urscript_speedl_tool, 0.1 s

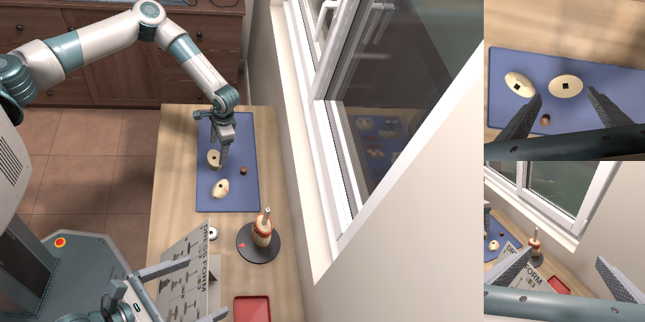R -16 788 236, 76 43 49, 60 -17 -78, 128. L 6 1100 819, -5 100 -2, -34 0 94, 92. Base. Camera 1189, 7 81 58, 100 -8 0

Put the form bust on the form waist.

speedl(in_tool([0.000, 0.000, 0.000, 0.00, 0.00, 0.00]), a=5) # right
rq_move(0) # right
speedl(in_tool([0.000, 0.000, 0.000, 0.00, 0.00, 0.00]), a=5) # left
rq_move(72) # left
set_base([0.000, 0.000, 0.00])
